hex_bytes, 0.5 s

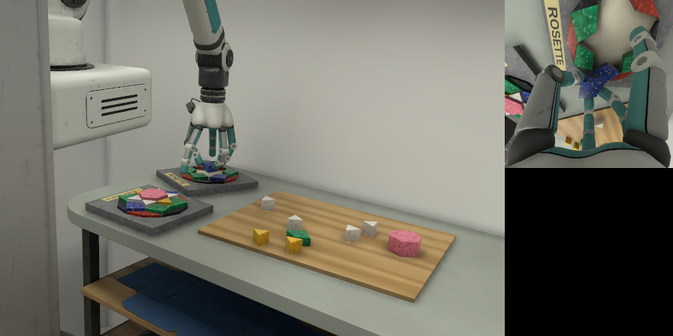R -81 340 1233, 0 100 0, 96 0 -29, 35, tips 0 -26 146, 89 -29 145, 15 20 146, -15 20 146, -89 -29 145. Base. Camera 416, 2 27 96, 100 -7 0

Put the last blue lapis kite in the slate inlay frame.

B4D5C180B8087F3C84DFA8008008008008008008117F78017F67F4800800800800800800800
